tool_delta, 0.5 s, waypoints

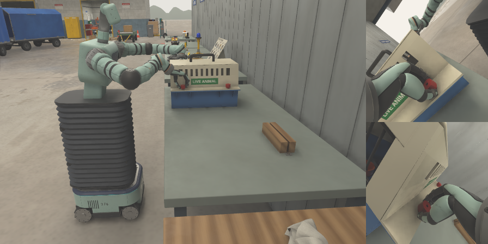R -8 362 1465, 22 97 6, 94 -23 25, 22, tips 12 23 104, 17 58 105, 3 57 105. L -23 361 1802, 2 97 -24, -5 24 97, 21, tips 15 -23 104, 17 -57 106, 3 -55 105. Base. Camera 507, -1 37 93, 100 2 0

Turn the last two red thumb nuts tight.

R501502500499496513485t503514496i500492498m500494498 L499501499500503514485t498486496i499514496m501506498 B500500500
